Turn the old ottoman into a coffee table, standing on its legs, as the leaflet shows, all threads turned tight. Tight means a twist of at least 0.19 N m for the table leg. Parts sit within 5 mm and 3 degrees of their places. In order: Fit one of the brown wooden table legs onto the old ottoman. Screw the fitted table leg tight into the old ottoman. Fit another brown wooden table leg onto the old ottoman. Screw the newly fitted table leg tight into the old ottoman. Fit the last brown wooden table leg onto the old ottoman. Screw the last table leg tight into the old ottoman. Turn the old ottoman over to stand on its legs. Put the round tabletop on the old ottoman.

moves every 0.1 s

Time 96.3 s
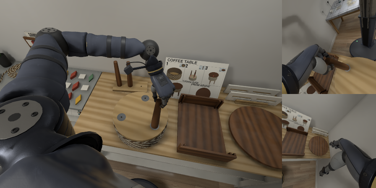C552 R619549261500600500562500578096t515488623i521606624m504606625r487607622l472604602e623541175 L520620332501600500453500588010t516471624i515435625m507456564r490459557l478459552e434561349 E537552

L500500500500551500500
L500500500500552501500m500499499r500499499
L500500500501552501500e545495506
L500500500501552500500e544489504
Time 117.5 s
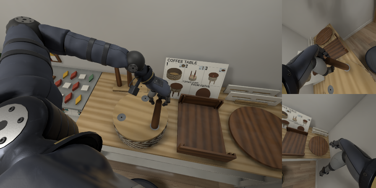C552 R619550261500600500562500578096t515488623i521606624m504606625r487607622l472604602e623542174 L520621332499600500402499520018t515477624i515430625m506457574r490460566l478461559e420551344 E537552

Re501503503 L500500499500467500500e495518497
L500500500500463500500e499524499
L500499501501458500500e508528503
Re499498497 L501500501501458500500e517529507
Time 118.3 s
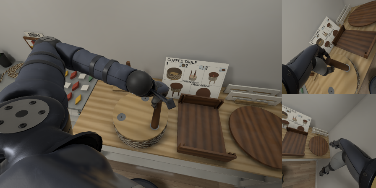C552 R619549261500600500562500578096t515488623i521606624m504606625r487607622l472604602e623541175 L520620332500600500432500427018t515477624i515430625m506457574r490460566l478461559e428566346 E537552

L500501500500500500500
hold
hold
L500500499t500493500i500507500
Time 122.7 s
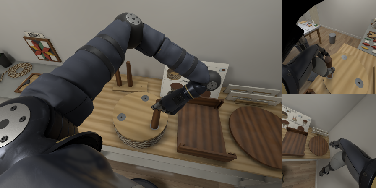C552 R619549261500600500562500578096t515488623i521606624m504606625r487607622l472604602e623541175 L519622333457580542571501571025t514481624i515425625m507456568r490460560l478460554e493550345 E537552

L501502498513489515500m500500506r500501503
L501501499510492512500r500500502l501501504
L501502500507494508500r500500502
L501501500504497504500r500500502
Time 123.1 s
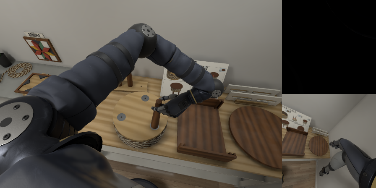C552 R619549261500600500562500578096t515488623i521606624m504606625r487607622l472604602e623541175 L519623332438563547561500580026t514481624i515425625m507457574r490460563l479461559e501554340 E537552

Lr500500502l500500501
hold
Lr500499501
Lt501497500i500504500r500499501
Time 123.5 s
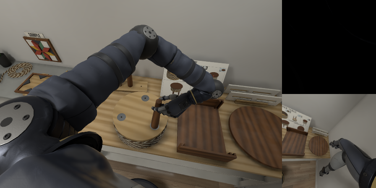C552 R619549261500600500562500578096t515488623i521606624m504606625r487607622l472604602e623541175 L519623332437562547560500580026t514482624i515425625m507456574r490460565l479461560e502555340 E537552

L499500501t501496500
Li500504500
L499500501t500496500i500504500
L499500501i500504500
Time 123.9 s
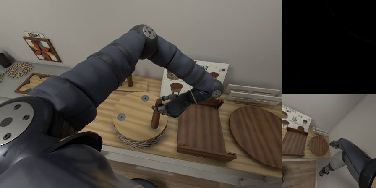C552 R619549261500600500562500578096t515488623i521606624m504606625r487607622l472604602e623541175 L519623333438562547560500580019t515478624i515429625m507456574r490460566l479461560e501555340 E537552

Lt500497500i500504500
L499500501499501500500t500497500i500504500
Lt500497500i500504500
L498500500500501500500t500497500i500505500
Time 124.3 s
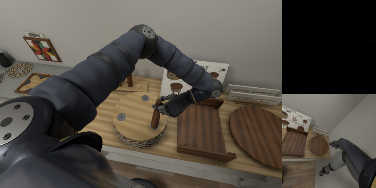C552 R619549261500600500562500578096t515488623i521606624m504606625r487607622l472604602e623541175 L519623333438563547561500579014t515474624i515434625m507456574r490460566l479461560e501555340 E537552

L498500501500502500500t500497500i500505500
L498500501500503500500t500496500i500505500
L498500501500504500500i500505500
L498500502500505500500t500496501i500500499
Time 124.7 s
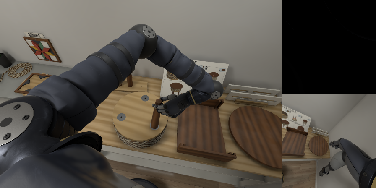C552 R619549261500600500562500578096t515488623i521606624m504606625r487607622l472604602e623541175 L518623333440562550564500577007t515470624i515438626m507457573r490460566l479461560e501554341 E537552

L497500502500508500500t500496500i500499499
L497500502500512500500t500495500e504493498
L497499502500516500500t500499499i500501500
L497499501500518500500t500487496i502514496m499500501r500500499l500499499
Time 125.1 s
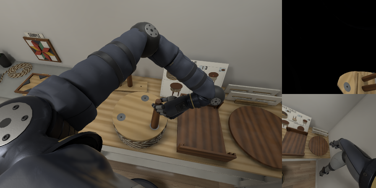C552 R619549261500600500562500578096t515488623i521606624m504606625r487607622l472604602e623541175 L518623334449562559576500565005t516467625i515436625m507457572r490460566l479461560e502552339 E537552

L497499501500519500500t502476490i505526490m500500498r500500497l501500497
L497500501500519499500t503467485i506533484m500500497
L498499501500519499500i506530485m500500497r500500497l501500497
L499498500500519500500t501473487i505524488m500500497r500500497l501500497e504491497
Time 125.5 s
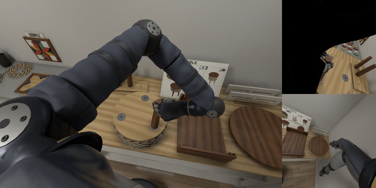C552 R619549261500600500562500578096t515488623i521606624m504606625r487607622l472604602e623541174 L519623334467562571591500542000t518463623i517445624m506457566r490460563l479461557e504550338 E537552

L499498500499519500500t501470486i505525487m500499498
L499498499499519500500m500499498r500500497l500500498
L499498499499518499500i505524487m500499499r500500497l500500498
L499498498499518499500l500500498
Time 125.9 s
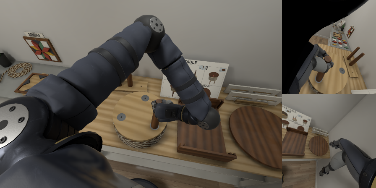C552 R619549261500600500562500578096t515488623i521606624m504606625r487607622l472604602e623541174 L519623335485562577598501518000t518462623i517447623m506455562r491460560l479461554e505547337 E537552

L499498498499519500500
L499497498499519500500i504521488r499499498l500499499e501489498
L499497498499519500500
L499497498499519500500
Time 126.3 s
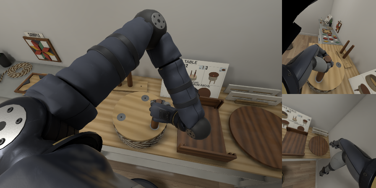C552 R619549261500600500562500578096t515488623i521606624m504606625r487607622l472604602e623541174 L520623335509562578599501488000t519461623i518448622m506454560r490459557l479460552e505544336 E537552

L498497498499519500500t498473486i503521489r500499499l500499499
L498497498499518499500
L499497498499512499500
Lr500498499l500499499
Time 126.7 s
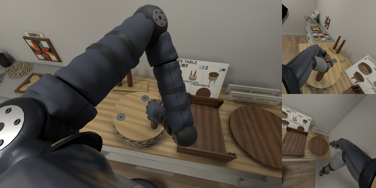C552 R619549261500600500562500578096t515488623i521606624m504606625r487607622l472604602e623541175 L521623335527562574594500466000t520460622i518448622m506454560r490459556l478459551e506541336 E537552

hold
hold
L499499499t498486494i501511495m500500502
L499500499500500500500t501500500i500501500m500500501r500501500l500501501
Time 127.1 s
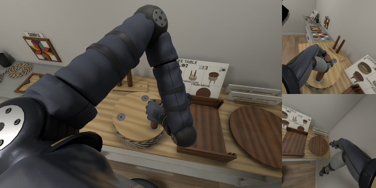C552 R619549261500600500562500578096t515488623i521606624m504606625r487607622l472604602e623541175 L521623334528561574594500465000t520461623i518447622m506454560r490457556l478458550e506542336 E537552

L499500498t500501500i500499500
L498500497t500502500i500498500
L498500496t499502500i500497500
L497500494t498510500i499490501m500502503r500501502l501500501
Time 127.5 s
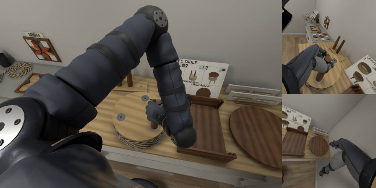C552 R619549261500600500562500578096t515488623i521606624m504606625r487607622l472604602e623541174 L520623334528561574594500465000t520464623i518444623m506454561r490458556l478459551e506542336 E537552

L497501493t496522501i498477502m500501506r500501504l501500503
L498501494t495531500i498468501m500503508l501501503
L499500497t496521500i498478500m500502508r500501506l501501506
L499500499t498508500i499493500m500500507l500501504
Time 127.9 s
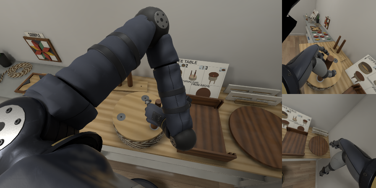C552 R619549261500600500562500578096t515488623i521606624m504606625r487607622l472604602e623541175 L520623332528561574594500465042t515493624i516413625m506458570r490460562l479460556e507542336 E537552

Lt499498500i499503500m500499505r500501504l500501504
Ll500500502
L500498500r500500502
L500487500
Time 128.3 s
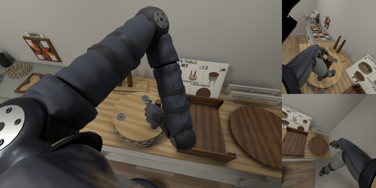C552 R619549261500600500562500578096t515488623i521606624m504606625r487607622l472604602e623541175 L520622332528561574594500465038t515490624i515416625m506456574r490460565l479461559e507542336 E537552

L499474502499498500500
L497467509498488501500
L496466517496477501500
L494472525495470501500e473479510
